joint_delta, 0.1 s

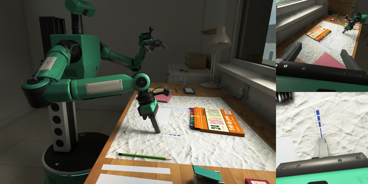R joints 35 69 -32 95 -115 76 22, 609 -546 758, 35 -4 -93, -10 -99 1, 0. L joints 60 34 -37 119 -109 63 -1, 583 36 1049, 46 -81 -36, -89 -44 -15, 110. Torso joints 480. Camera 615 -1212 1102, -12 95 -27, 99 13 0

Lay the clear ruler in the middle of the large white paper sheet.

R498498498497499497499500 L500499499499500500500500
